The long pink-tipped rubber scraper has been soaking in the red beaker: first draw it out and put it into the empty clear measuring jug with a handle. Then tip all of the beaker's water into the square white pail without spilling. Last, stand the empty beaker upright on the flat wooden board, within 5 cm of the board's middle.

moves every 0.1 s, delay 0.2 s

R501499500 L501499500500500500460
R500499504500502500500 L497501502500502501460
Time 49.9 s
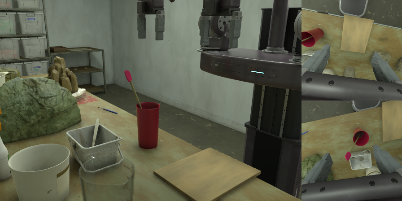C516 R502515499501600500560500420094e556421521 L551517449500600500560500420094e609421449

R497499510500504500500 L492504506499504502460
R494500519500508500500 L484508512498508504500
R491500529500513500500 L476511517498512506500
R490499537500516500500 L470514521498515508478
R491499541501518500500 L466515523497516509500
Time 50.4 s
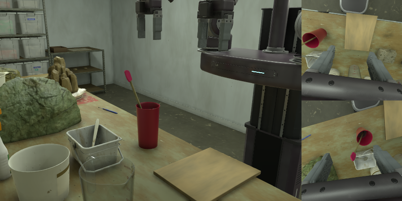C516 R501515504501600500553499415094e556421522 L546519453497600498553500415059e606422450

R494499543501518500500 L465516524497517509500
R497499544501518501500 L466516525497517509500
R500499542501518501500 L466516524497517509500
R503499540501517500500 L466515524497517509500
R504499532501514500500 L466515524498518509500
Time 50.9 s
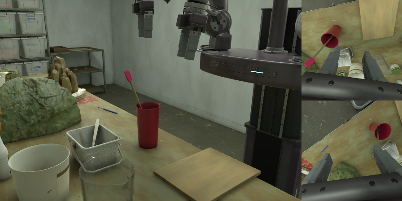C516 R497515527501600499523499403094e556421525 L528528466481598496525501403052e592426455

R504499523501510500500 L466515524498518509500
R503499513501506500500 L466515524497517509500
L466515524497517510500
L466515524497517509500
L468514523498516509500
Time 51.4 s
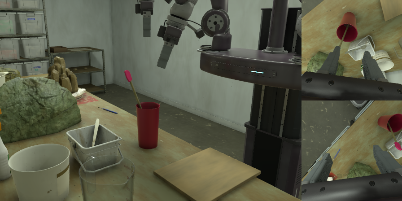C516 R499515539500600499503499400094e556421527 L510536479466594500493497400052e579434462

L474511518498513507500
L483507513499509505500
L491503507500505504500
L497501502500503502500
L500499500500501501500
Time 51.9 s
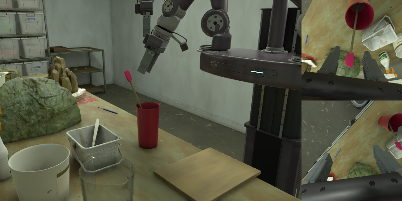C516 R499515539501600499503499400094e556421527 L496543489456590505471492405052e570443468

hold
hold
hold
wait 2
R503498499 L503498499
hold
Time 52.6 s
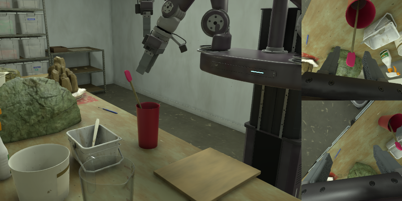C516 R499515539501600499503499400094e556421527 L495543490455589506470491405052e569444469

L502499499
hold
hold
L497506500
L493513499
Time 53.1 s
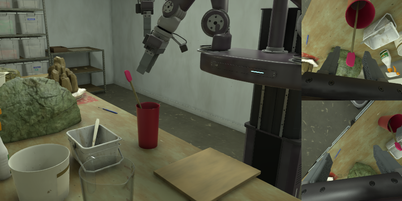C516 R499514539501600499503499400094e556421526 L496543490455589506470491405052e569444468

L488522499
L485529499
L484531500
L485529500
L489523499
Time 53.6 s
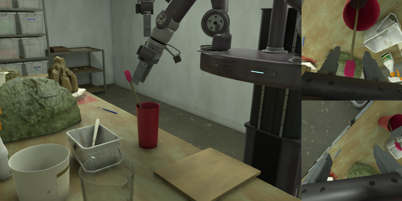C516 R499514539501600499503499400094e556421526 L491552490455589506470491405052e563451470

L493515499
L497507500
hold
hold
L501498500500500500493
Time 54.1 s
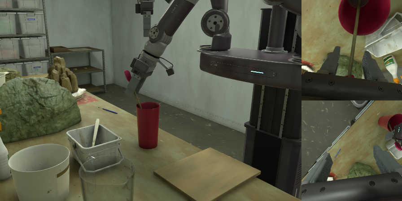C516 R499514539501600499503499400094e556421526 L485563490455589506470491405052e556461471

hold
L501499500500500500493
hold
L502499499500500501493
hold
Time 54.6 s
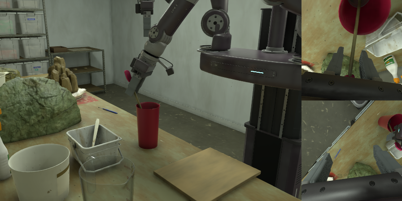C516 R499514539501600499503499400094e556421526 L485563490455589506470491405038e556461471

L501499500500500500493
L501499500
L501499500500500500493
hold
L501499500500500500494
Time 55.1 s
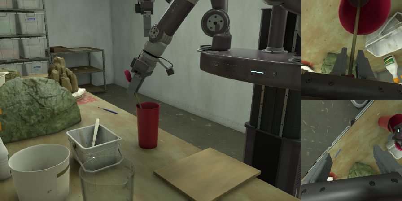C516 R499514539501600499503499400094e556421526 L485563490455589506470491405017e556461471

hold
L502499499500500500496
hold
L501498500500500500496
L500492501500500500504
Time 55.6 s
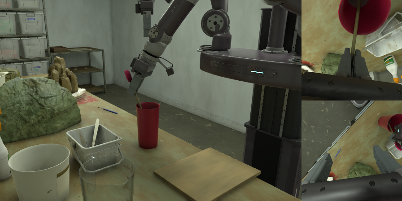C516 R499514539501600499503499400094e556421526 L485563490455589506470491405011e556461471

L499483501
L498472501
L497462502
L497457503
L496454503
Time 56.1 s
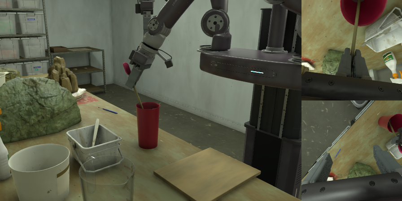C516 R499514539501600499503499400094e556421526 L483554491455589506470491405011e558458471

L495453503
L495454503
L495455502
L496459502
L497468501
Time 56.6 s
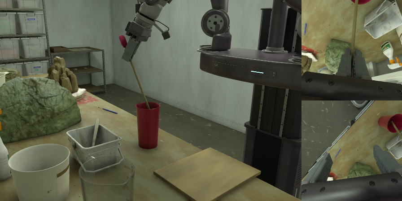C516 R499514539501600499503499400094e556421526 L480530493455589506470491405011e564448469

L498478501
L499489500
hold
hold
hold
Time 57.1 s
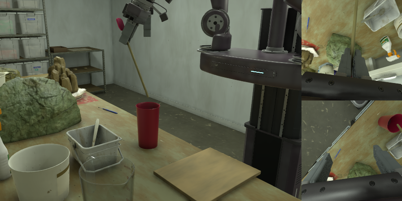C516 R499514539501600499503499400094e556421526 L479518493455589506470491405011e567445468

L501499491500499501500
L500499481499498501500
L498499467499497501500
L495499455498497501500
L494499448497496502500
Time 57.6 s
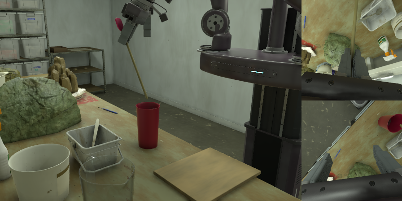C516 R499514539501600499503499400094e556421526 L478518488454589504472490405011e567444467

L495500445497496502500
L495499444497495501500
L494498444497495502500
L494499444497496502500
L495499444497496502500
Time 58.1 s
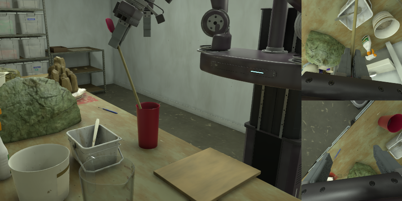C516 R499514539501600499503499400094e556421526 L473518460452588497479486403011e566443456

L495499444497495502500
L495499444497495502500
L494498444496495502500
L494498444496495502500
L494499445497496502500
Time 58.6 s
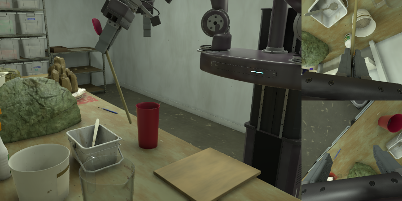C516 R499514539501600499503499400094e556421527 L469518430450586490487481403011e563445444

L495499445497496502500
L495499447497495502500
L496499451497496502500
L497499463498497502500
L498498475498498501500
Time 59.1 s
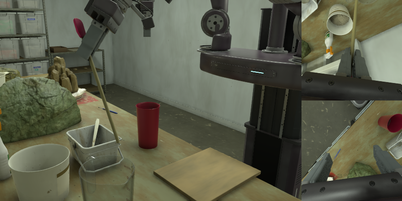C516 R499514539501600499503499400094e556421527 L464518401449584481496476403011e559453432

L500498488
hold
L502499501500500501500
hold
hold
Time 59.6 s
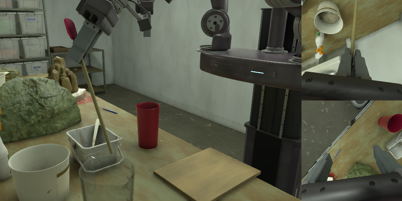C516 R499514539501600499503499400094e556421527 L463518392448583478498474404011e557457427

L502507499
L502516499500500499500
L502528499499500499500
L502538500499500499500
L503544500499500499500
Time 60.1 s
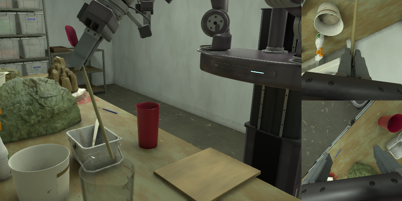C516 R499514539501600499503499400094e556421527 L463523392448583478498474404011e557458426

L503545499498500499500
L503544499498500498500
L502541500498500498500
L501536501498500498500
L500531501498500498500
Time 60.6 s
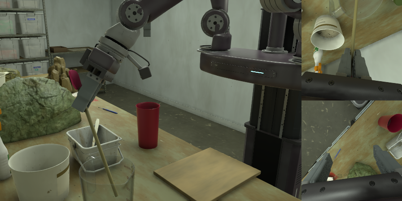C516 R499514539501600499503499400094e556421527 L464547391451584476497471404011e552468426

L500526501498499497500
L500522501498499498500
L500519501498500498500
L500515502498501498500
L501508501
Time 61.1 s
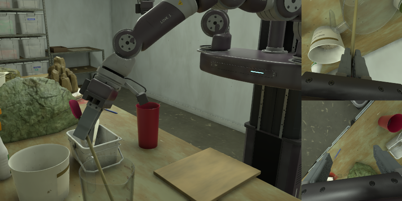C516 R499514539501600499503499400094e556421527 L463563392455585473496468405011e548480426

L501502500
hold
hold
hold
hold
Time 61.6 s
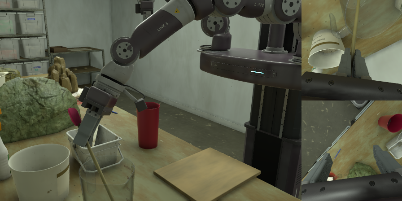C516 R499514539501600499503499400094e556421527 L462566393456586472495466406011e546484426

L502499500500500500529
hold
hold
hold
L503495501
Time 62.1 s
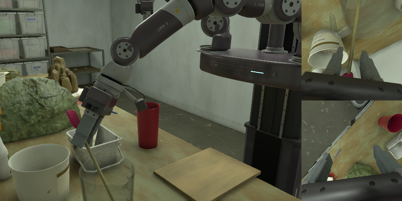C516 R499514539501600499503499400094e556421527 L462566393457586472495466406040e546484426

L507488504
L512479509501500502500
L517471516502500503500
L519469524504501506540
L519473532507502511540
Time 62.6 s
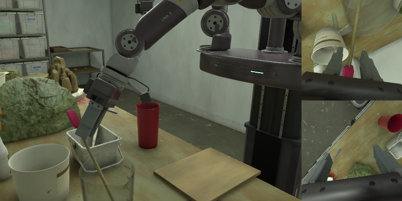C516 R499514539501600499503499400094e556421527 L465562394455585472495467406040e548477427

L517478536509503514540
L516482537509504515522
L516486539509504515500
L518489542510505515500
L521493544511508514500
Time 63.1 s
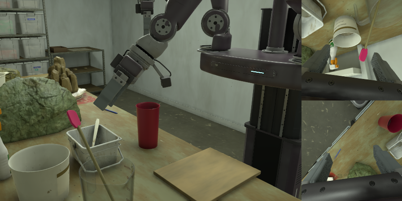C516 R499514539501600499503499400094e556421527 L474548410438577484497477403094e558456432

L525499545510510513500
L528507546509512512500
L530514545508514510500
L531520542506516508500
L532525540505517506500
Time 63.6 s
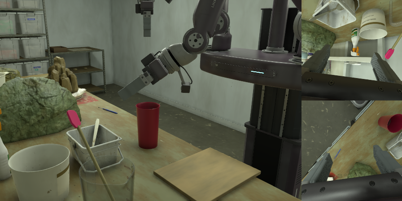C516 R499514539501600499503499400094e556421527 L487547435420559509485494401094e563450436

L533527539504517505500
L534528538504517505500
Re500500499 L534529539504517505500e481535496
L533530539504517504500
L526531536503515504500
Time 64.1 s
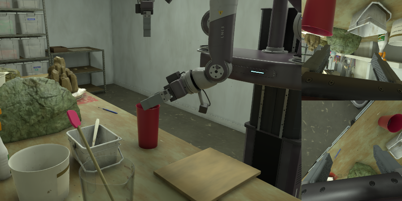C516 R499514539501600499503499400094e556421527 L504561455421549537457499410094e558462435

L518533533503513504500
L509531526502509502500
L502524517501505501500
L499515509
L500506503
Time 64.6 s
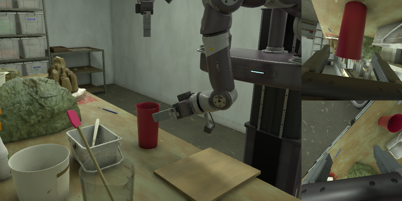C516 R499514539501600499503499400094e556421527 L513577472429543555439500421094e549482438

hold
hold
hold
L494503504
L487507508
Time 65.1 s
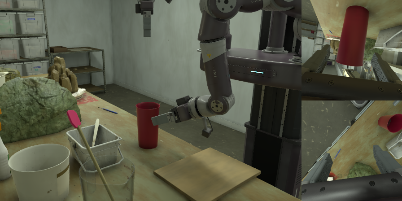C516 R499514539501600499503499400094e556421527 L513579473429542556438500422094e548487439

L482511513
L480512515
L479512516
L480511516
L484510514
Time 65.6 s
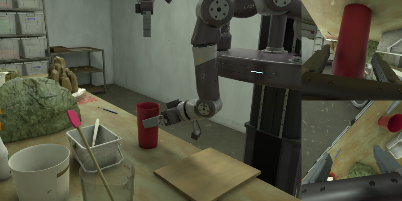C516 R499514539501600499503499400094e556421527 L504585479429542556438500422094e546491445

L487507511
L493503506
hold
hold
L501499500500500500494
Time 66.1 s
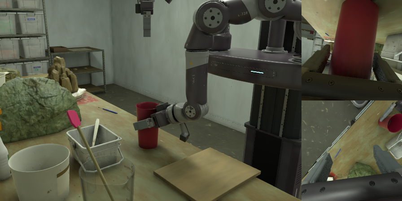C516 R499514539501600499503499400094e556421526 L497589485429542556438500422094e545496452

L501499500
L501499500500500500494
hold
L502498500
L502493499
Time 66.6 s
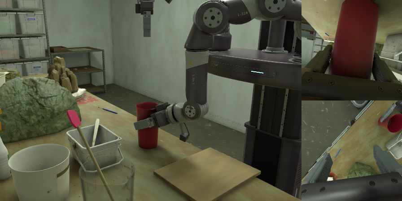C516 R499514539501600499503499400094e556421526 L497589485429543556438500422086e545496452

L501485499500500501494
L501478500
L501474500
L502477500
L501482500
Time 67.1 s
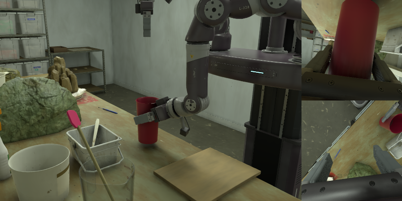C516 R499514539501600499503499400094e556421526 L497584485429542556438500421086e546491452

L501489500
hold
hold
hold
L499498499503499499500
